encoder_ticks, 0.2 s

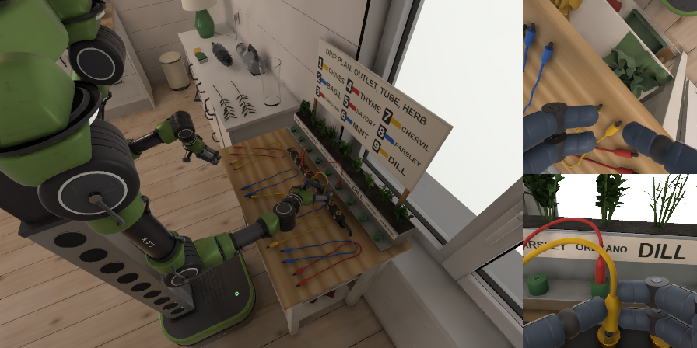R joints -9 -5 87 76 -33 10, 630 -89 824, 98 0 -22, 3 -99 14, 4, tips 0 -10 127, 12 11 130, -12 12 130. L joints -6 -40 143 -19 -104 -45, 270 225 843, 44 -21 -87, -53 73 -44, 18, tips 0 18 129, 12 -17 131, -12 -17 131. Torso joints 600. Base. Camera 249 -542 1608, 18 62 -77, 92 -37 -9
1950,1991,3036,2912,1676,2158,4,0,-10,127,12,11,130,-12,12,130,1984,1589,3675,1834,868,1532,18,0,18,129,12,-17,131,-12,-17,131,600,0,0,2048

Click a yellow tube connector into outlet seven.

1951,1995,3023,2926,1677,2142,0,0,6,117,12,-1,123,-12,-1,123,1984,1589,3675,1833,868,1533,19,0,18,130,12,-17,131,-12,-18,131,600,0,0,2048
